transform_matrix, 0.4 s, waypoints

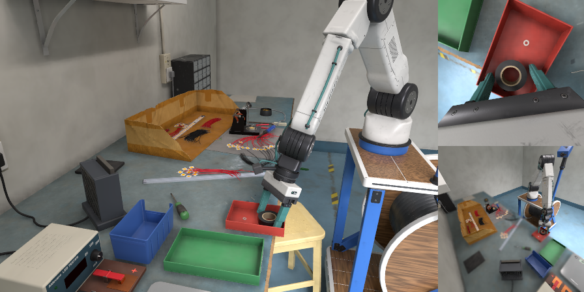R 617 451 20, 26 20 -94, 61 -79 0, 75. Camera 567 1207 538, 23 -90 -37, -97 -25 0
matrix: 0.747 0.612 0.259 0.617 0.577 -0.791 0.205 0.451 0.330 -0.004 -0.944 0.020; gripper: 0.075

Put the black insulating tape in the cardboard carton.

matrix: 0.748 0.611 0.260 0.617 0.576 -0.791 0.205 0.450 0.331 -0.004 -0.944 0.021; gripper: 0.050
